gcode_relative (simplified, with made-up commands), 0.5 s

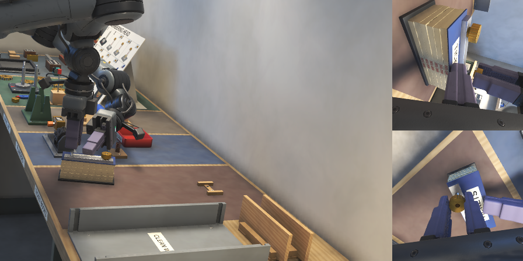R 349 -119 100, 0 0 -100, 46 89 0, 24. L 401 -85 68, -59 -74 -33, -21 -26 94, 0. Base. Camera -3 -1486 577, 43 86 -28, 90 -40 15

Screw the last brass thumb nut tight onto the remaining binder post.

T1 G91 G1 X-0.3 Y0.5 Z-14.7 A0.0 B0.0 C0.0 S0.3
